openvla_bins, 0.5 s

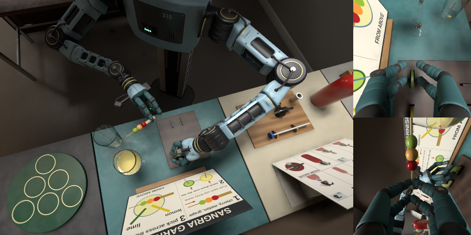R -77 -9 596, 63 74 -21, -5 32 95, 0, tips 18 -6 130, 19 6 130, -19 2 128, -19 -8 129. L 1 162 711, -59 42 69, -30 -91 29, 16, tips 19 15 131, 19 -17 131, -19 -18 131, -19 18 131. Camera 795, 5 -32 -95

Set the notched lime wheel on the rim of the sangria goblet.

128 128 128 128 128 128 0 128 128 128 128 128 128 128 128 128 128 128 128 128 128 129 128 128 128 0 128 120 128 128 135 128 128 134 128 128 122 128
